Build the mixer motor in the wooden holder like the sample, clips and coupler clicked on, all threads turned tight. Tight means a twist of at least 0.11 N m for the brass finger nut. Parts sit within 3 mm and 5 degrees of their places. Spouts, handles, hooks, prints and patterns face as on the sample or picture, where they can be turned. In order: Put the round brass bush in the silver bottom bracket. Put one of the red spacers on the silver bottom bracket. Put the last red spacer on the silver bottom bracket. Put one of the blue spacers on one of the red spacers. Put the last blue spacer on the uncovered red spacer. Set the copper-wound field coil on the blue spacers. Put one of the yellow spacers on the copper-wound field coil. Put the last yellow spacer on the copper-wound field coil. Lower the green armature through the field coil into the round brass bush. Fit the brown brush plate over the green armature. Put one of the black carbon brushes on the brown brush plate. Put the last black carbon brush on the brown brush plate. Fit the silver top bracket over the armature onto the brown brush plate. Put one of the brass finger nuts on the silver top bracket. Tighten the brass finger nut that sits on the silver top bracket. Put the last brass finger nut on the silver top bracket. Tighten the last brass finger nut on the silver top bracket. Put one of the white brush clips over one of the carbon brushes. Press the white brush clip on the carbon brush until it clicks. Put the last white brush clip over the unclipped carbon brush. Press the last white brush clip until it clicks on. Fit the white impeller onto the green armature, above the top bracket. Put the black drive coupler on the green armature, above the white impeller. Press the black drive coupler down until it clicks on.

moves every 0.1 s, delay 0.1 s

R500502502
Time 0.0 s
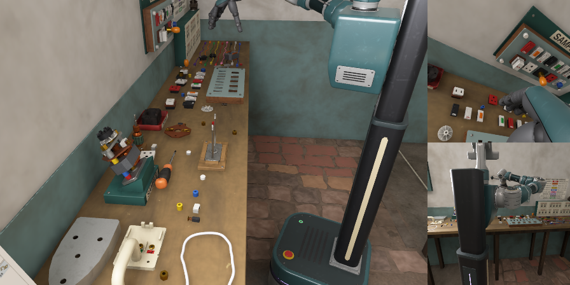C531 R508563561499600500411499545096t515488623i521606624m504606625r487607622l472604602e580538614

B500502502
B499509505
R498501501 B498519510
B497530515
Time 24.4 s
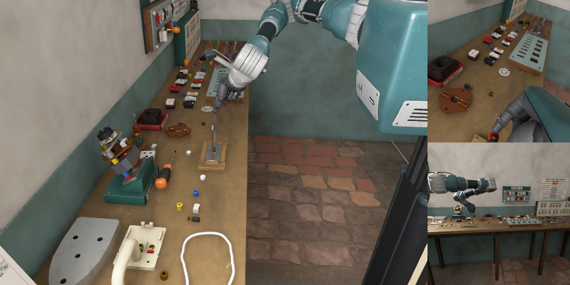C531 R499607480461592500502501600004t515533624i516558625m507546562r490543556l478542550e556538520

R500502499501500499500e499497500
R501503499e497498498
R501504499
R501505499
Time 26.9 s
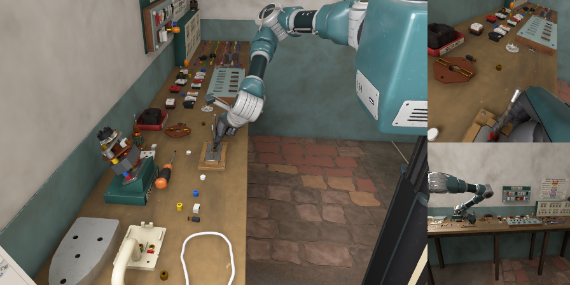C531 R499637480462593501502500600004t515533624i516557625m507546562r490543556l478542550e546550514

Rt501505499i501496499
Rt499500500i500499500
Rt500499500i500501500
R501499498501499500500t500498500i500501500
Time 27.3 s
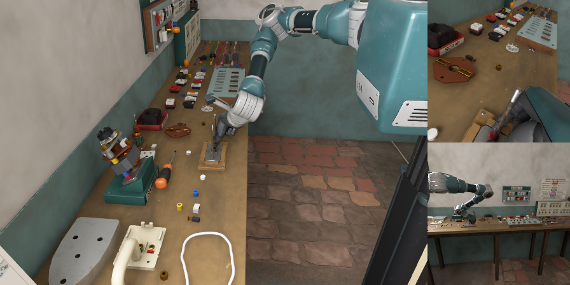C531 R499637480462593501502500600004t515533624i516558625m507546562r490543556l478542550e546550515

Rt500498500i500502500
Rt500497500i499503500
R500500499t500497500i499505500m500499504r500498503l501498503
Rt500497500i499505500m500500505r500499503l500499503
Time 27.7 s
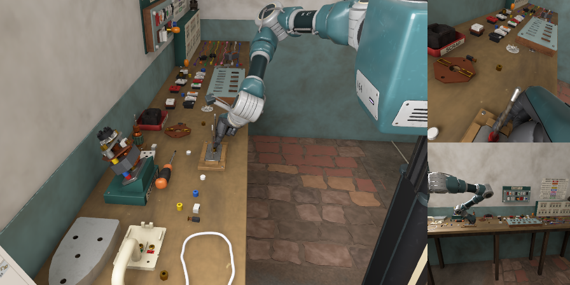C531 R499637480462593501501499600008t515530624i516560625m507546562r490543556l478542550e546550514

Rm500499504r500498506l501498505
R501499499t500498500i500502500m500499506r500499504l500499503
R505493499m500500504l501498503
R509486502m500501504r500500502l501499503
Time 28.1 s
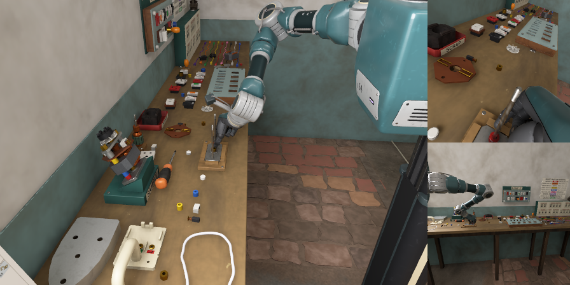C531 R499637480462593501501499600012t515528624i515566625m507544568r490541562l478540555e546550514

R513483516500501501500m500500502r500500502
R516483532500502500500t500499500i500502500m499500502r500500502
R516486543500503500500r500500502l500500501
R515491547500504500500m500500502
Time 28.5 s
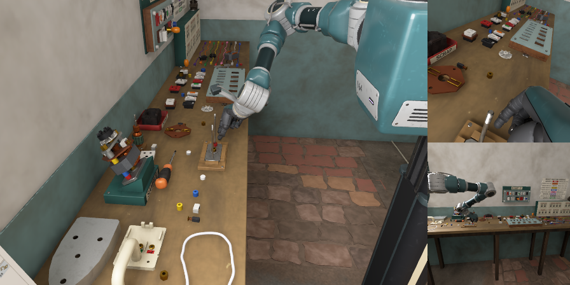C531 R504631487462593502502499600014t515527624i515567625m506544572r490541564l479538558e556546520

R513493549500504501500l500501501
R513493549500503501500m500499501r500499501
R513493550500503500500
R514494550500504500500
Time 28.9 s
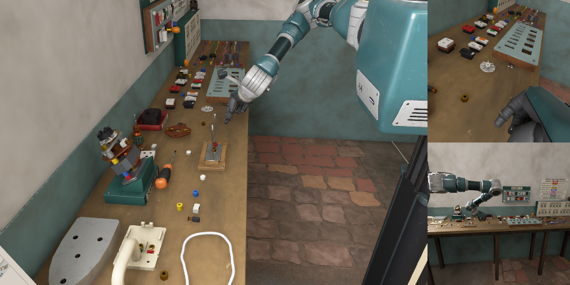C531 R510628508462592503507500600015t515526624i515568625m506544574r490541566l478539559e580542526

R513493550500504500500
R513493549501504500500
R513493549501504501500
R514494549500503501500
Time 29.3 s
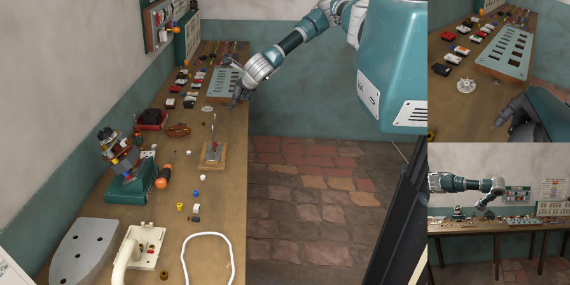C531 R516625531462593505513500599015t515526624i515568625m506544574r490540566l478539559e598541526

R514493550500503500500
R514493550501504500500
R513493549501504500500
R513493549500504500500e509501497
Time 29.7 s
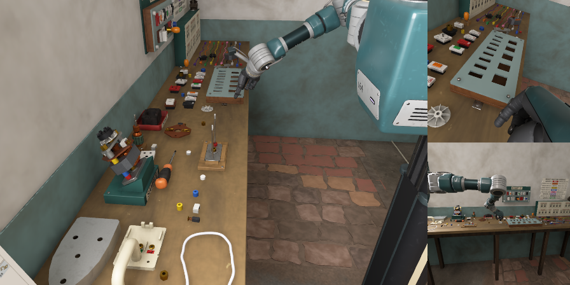C531 R522623553462592507518500598015t515526624i515568625m506544574r490540566l478539559e608540525

R513493549500504501500e507502498
R514494549500504501500e501501500
R513493549501503500500e496500501
R512493549501503500500e492502502
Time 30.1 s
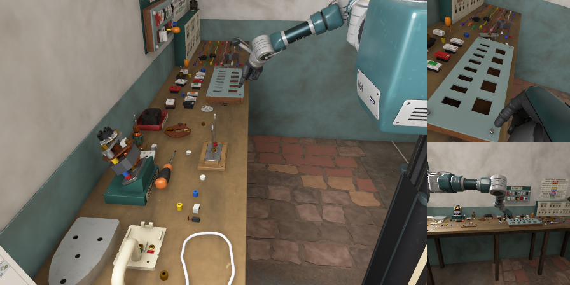C531 R527620575462592508523501597015t515526624i515568625m506544574r490540566l478539559e611540524

R512493544500504500500
R511494538500503500500
R508495528501502500500
R505496517501502500500
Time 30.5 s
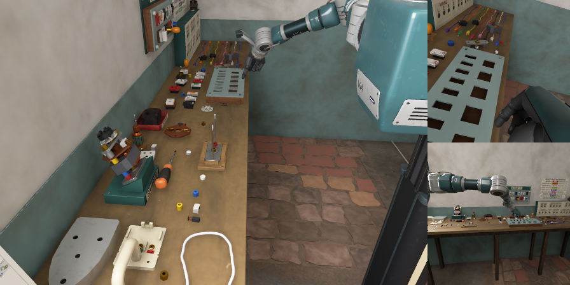C531 R533618594463592510528501596015t515526624i515568625m506544574r490540566l478539559e609540525

R502498507
hold
R501499499
hold
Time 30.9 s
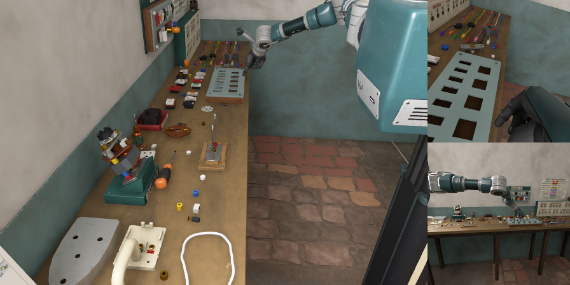C531 R534617600463592511529500596015t515526624i515568625m506544574r490540566l478539559e607540525

hold
B500498500
B500495500
B500490500
B500486500
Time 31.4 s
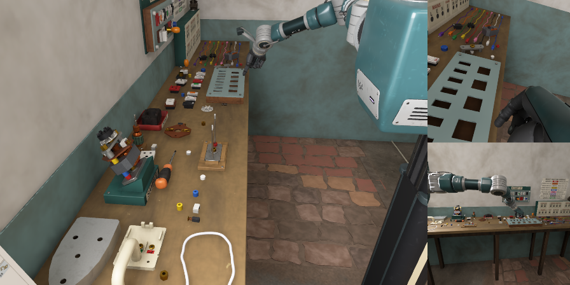C531 R534617600463592511529500596015t515526624i515568625m506544574r490540566l478539559e607540526

B500481500
B500478500
B500474500
B500471500
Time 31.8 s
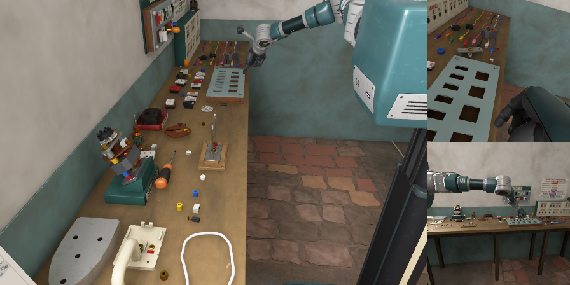C531 R535617608463592511529500596015t515526624i515568625m506544574r490540566l478539559e607540533

B500468500
B500465500
B500462500
B500460500
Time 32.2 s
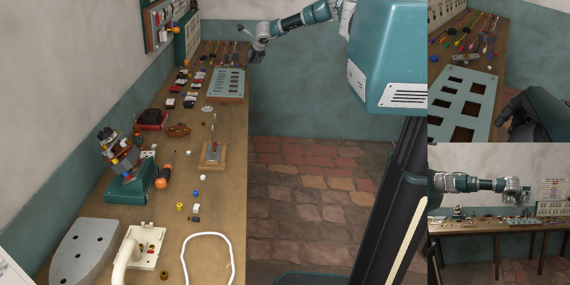C531 R536617622463592511529500596015t515526624i515568625m506544574r490540566l478539559e609540547

B500458500
B500456500
B500454500
B500454499
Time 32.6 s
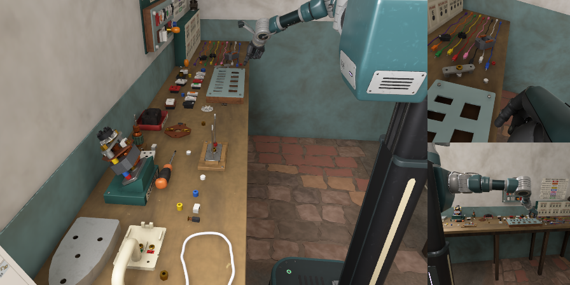C531 R538617640463592511529500596015t515526624i515568625m506544574r490540566l478539559e610540565

B500453499
B500453500
B500453500
B500454500
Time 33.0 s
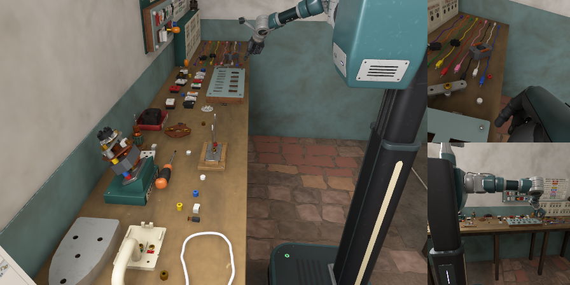C531 R540617660463592511529500596015t515526624i515568625m506544574r490540566l478539559e613540585

B500455500
B500456500
B500457500
B500459500
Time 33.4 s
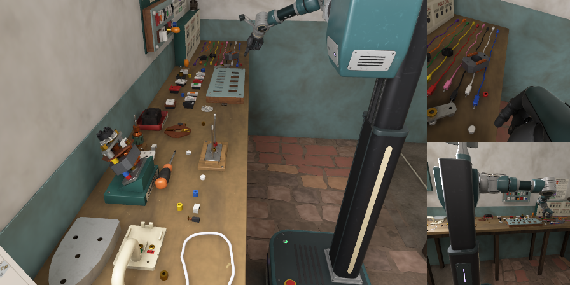C531 R542617680463592511529500596015t515526624i515568625m506544574r490540566l478539559e615540605

B500462500
B500464500
B500464500
B500468500
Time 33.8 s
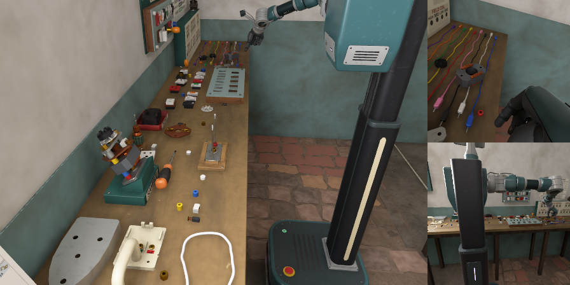C531 R543613691463592513529499596015t515526624i515568625m506544574r490540566l478539559e615540621

B500473499
B500479500
B500484500
B500488500
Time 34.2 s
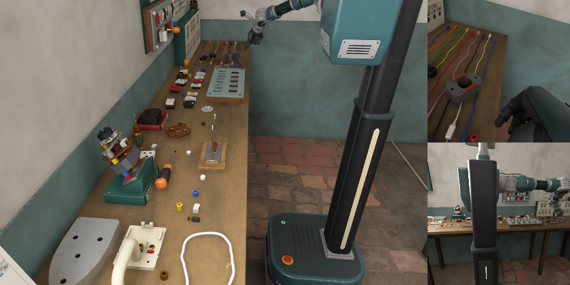C531 R545617708463592511529500596015t515526624i515568625m506544574r490540566l478539559e615540634

B500492500
B500495500
hold
hold
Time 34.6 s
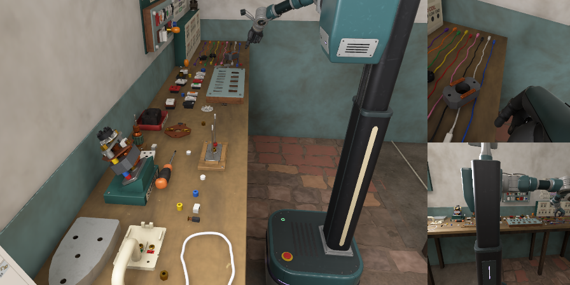C531 R545616712463592511529500596015t515526624i515568625m506544574r490540566l478539559e615540638

hold
hold
hold
R500505504500497500500
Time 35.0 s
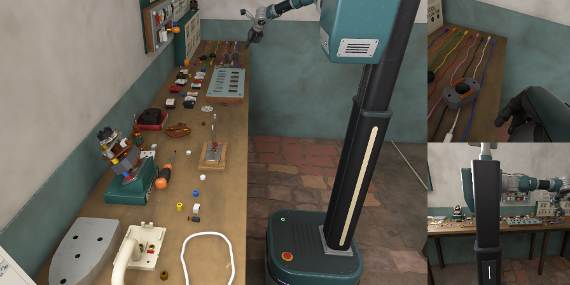C531 R545616712463592512530500596015t515526624i515568625m506544574r490540566l478539559e615540638

R500508505500494500500
R500511506500492500500
R499514507500491500500
R499515507500490500500
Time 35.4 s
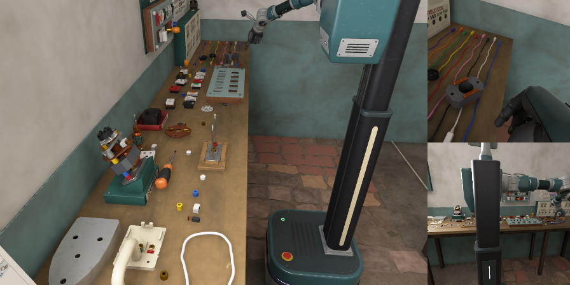C531 R545618713462592509522499597015t515526624i515568625m506544574r490540566l478539559e615540638

R499515507499490500500
R500516507499490500500
R499517508500490500500
R497520509500491500500
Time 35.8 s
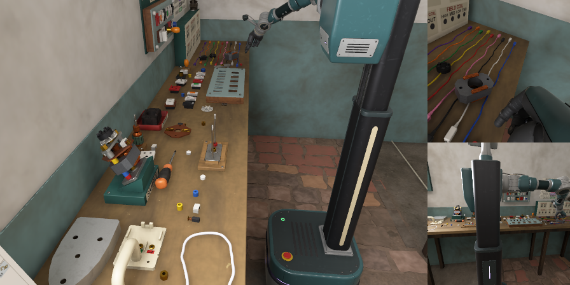C531 R544624715461592504508499600015t515526624i515568625m506544574r490540566l478539559e610541639

R495522510500492500500
R495521509500495500500
R496518507500498500500
R498511507
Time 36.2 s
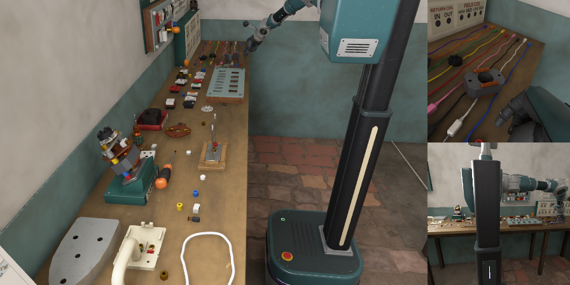C531 R543631716461592500496498600015t515526624i515568625m506544574r490540566l478539559e602543640

hold
hold
R500503508
R499504508
R498509508
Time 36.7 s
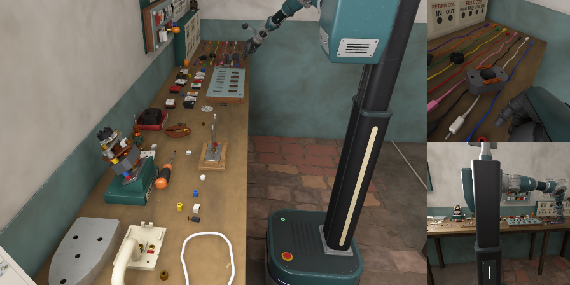C531 R542633716461592501496498600015t515526624i515568625m506544574r490540566l478539559e600544640

R496515509
R495519509e490510499
R494519510t500502500i500498500
R496517510
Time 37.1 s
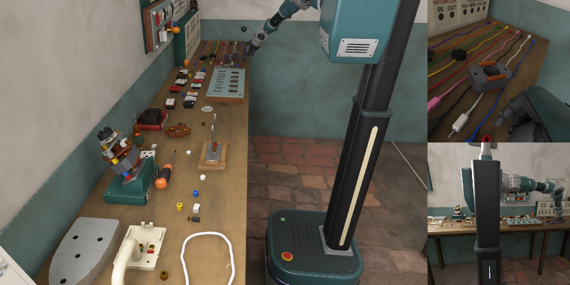C531 R540638716461592500496498600015t515526624i515568625m506544574r490540566l478539559e596547639

R495514510500500500500t501506499i501494499m500500498r500500498l501500499
R498510510t500499500i500499500m500500501r500501500l501500500
Rt500503499i500497499m500501500
R500504510t499499501i499500501m500500501r500500501
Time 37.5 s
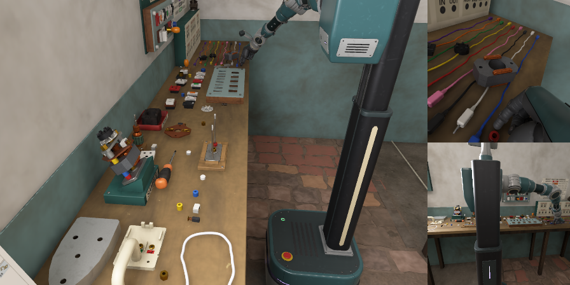C531 R538642716462592501496497600009t515530624i516564625m506543573r490540565l479539559e592551638

Rt500502500i500498500
Rt500506499i500494499m500500498r500500497l500500498
Rt501511497i501489497m500500497
Rm500500497r500500497l501500497
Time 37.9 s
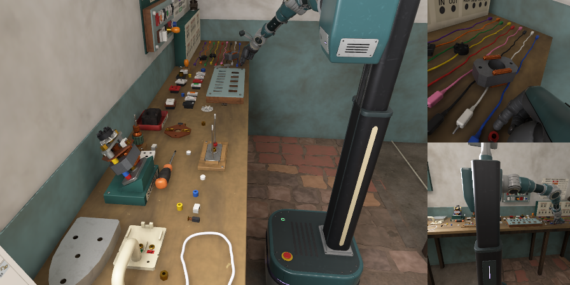C531 R538642716462592501496497600006t515532624i516562625m506543573r490540565l479539559e592551638

Rt501508498i501492498m500500497r500500497
Rm500500497l501500498
Rm500500497r500500497l500500498
Rt501509498i502492498m500500497l500500498
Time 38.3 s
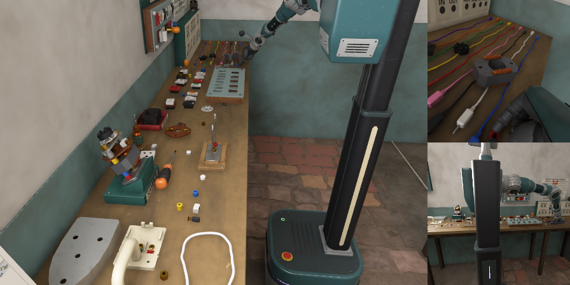C531 R538642716462592501496497600002t515534623i516559625m506544569r490540562l479539556e592551638

Rm500500497r500501497l500500498
Ri501491497m500500497l500501498
hold
Rt501510497i501490496m500501497r500501498l500501498
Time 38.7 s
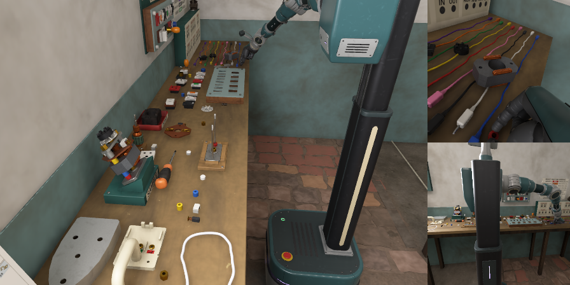C531 R538642716462592501496497600002t515535624i516559625m506544566r490541559l479540553e592551638

hold
R500499510500500500500
R500490509r499501499l500501499
R499484501
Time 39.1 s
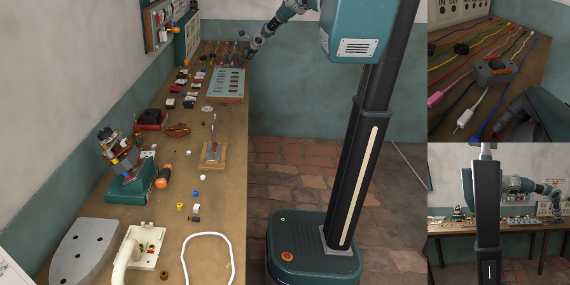C531 R538641716462592501496497600002t515535624i516558624m506545563r490542557l478541551e592550639

R496481489500499500500i500495499r500501499
R492480479500497500500
R489483467499496500500
R487488457499495500500t501507498i501495498
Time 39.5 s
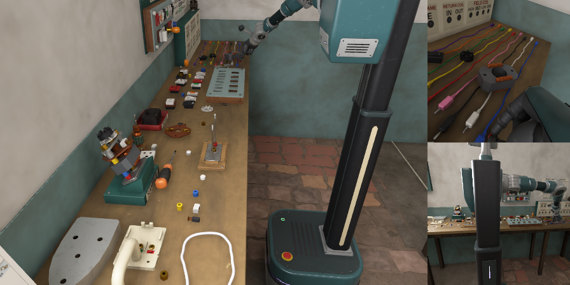C531 R536633710462593501495497600000t515539623i517554623m506545563r490543556l478542551e602543640

R485491452500495501500
R484492451500495501500
R484493450499494500500
R485494450499494500500
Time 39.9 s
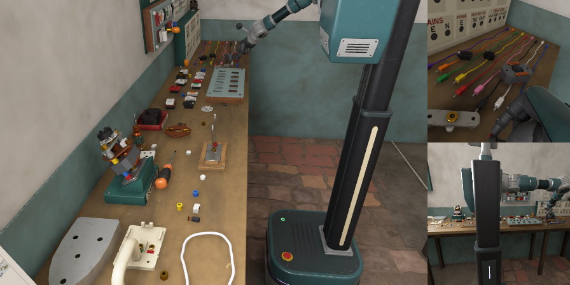C531 R530628689462592498488497599000t515539623i517553623m506545563r490543556l478542551e612539639

R486495451499495500500
R485495451499495500500
R485494450499495500500
R485494450500495500500
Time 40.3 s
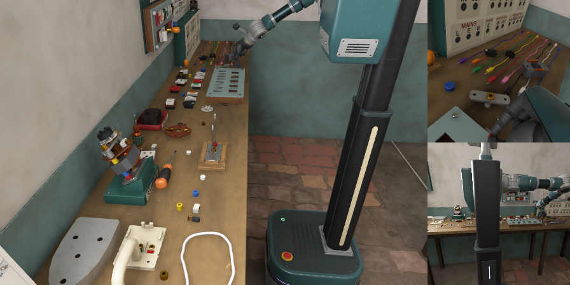C531 R523624667462592495481498598000t515539623i517554623m506545563r490543556l478542551e615538638

R485494450500495500500
R484494450499495500500
R485494451499495500500
R485493451500495500500
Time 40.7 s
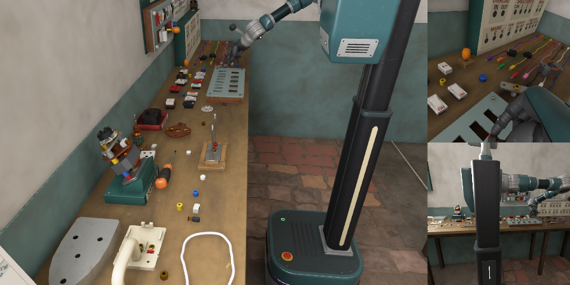C531 R516621645463592492474497596000t515539623i517554623m506545563r490543556l478542551e612539639

R485493450500495500500
R485494450499495500500
R486494450499495500500
R488493450500495500500e462506500
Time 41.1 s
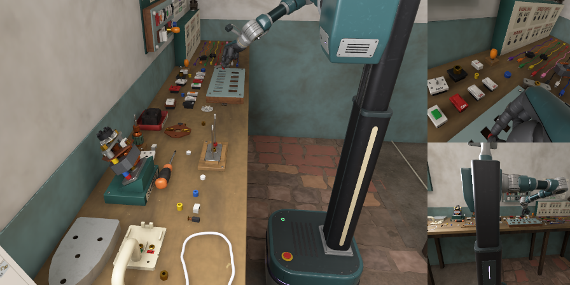C531 R509617623463592490467497594000t515539623i517554623m506545563r490543556l478542551e603541640

R490493449500495500500e457505497
R491492449500495500500e454504495
R495493449499495500500
R497493449499495500500
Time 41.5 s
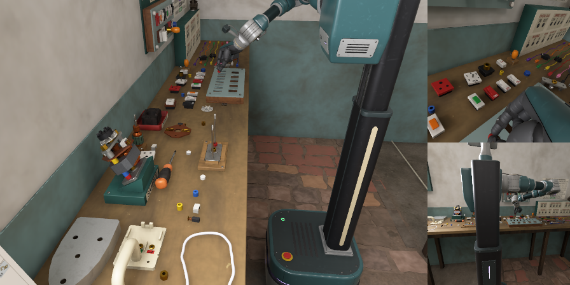C531 R504614600464592487460497592000t515539623i517554623m506545563r490543556l478542551e589543639

R499494448500495500500e444503485
R499493448500495500500
R499492449500495500500
R499493449499495499500
